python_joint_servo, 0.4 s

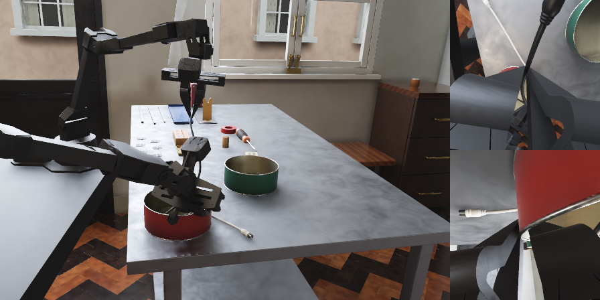R joints 47 37 77 15 20 -25, 486 19 51, 42 59 -69, -85 52 -8, 4. L joints 33 25 53 1 105 -61, 442 212 217, -6 1 -100, 99 -9 -6, 4. Camera 490 -732 447, 4 95 -32, 100 -3 4
right.servo_j([0.828, 0.645, 1.347, 0.254, 0.352, -0.433])
right.gripper.move(0.004)
left.servo_j([0.583, 0.428, 0.932, 0.025, 1.836, -1.070])
left.gripper.move(0.004)

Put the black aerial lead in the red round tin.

right.gripper.move(0.000)
left.servo_j([0.583, 0.444, 0.939, 0.020, 1.835, -1.055])
left.gripper.move(0.000)
